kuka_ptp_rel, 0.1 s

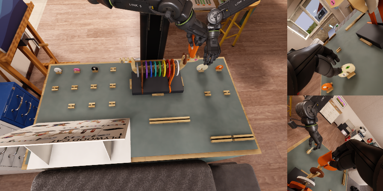R joints 70 13 -76 85 88 -59 -32, 478 121 280, 3 10 -99, -10 99 9, 1, tips 12 32 104, 20 45 106, 5 46 105, -9 36 47, -18 35 43. L joints 45 65 -101 122 -14 -63 106, 398 248 87, 18 2 -98, -98 -9 -19, 16, tips 13 -25 105, 20 -53 106, 5 -53 106, -8 -34 55, -19 -34 49. Torso joints 911. Base. Camera 931 -64 710, -46 0 -89, -3 100 1

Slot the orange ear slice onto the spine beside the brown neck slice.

R: PTP_REL {A1 -0.23, A2 -0.02, A3 -0.10, A4 -0.05, A5 -0.17, A6 0.18, A7 -0.09}
R: GRIP(0.0)
L: GRIP(15.6)
